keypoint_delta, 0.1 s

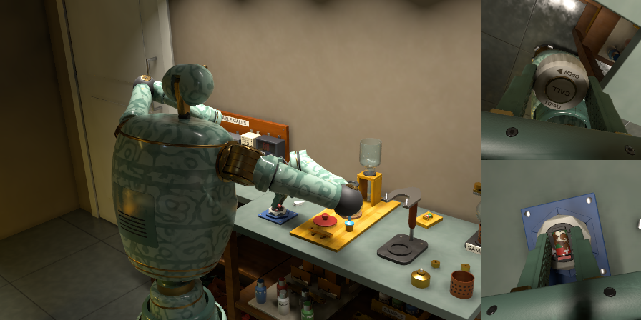R 87 876 1784, -36 87 34, 69 0 73, 23. L -146 803 1943, -1 100 0, 86 1 -51, 52. Base. Camera 929, -2 37 93, 100 5 0

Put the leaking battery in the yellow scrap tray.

R499499499516500518485500484 L500500500491500505509500495 B500500500
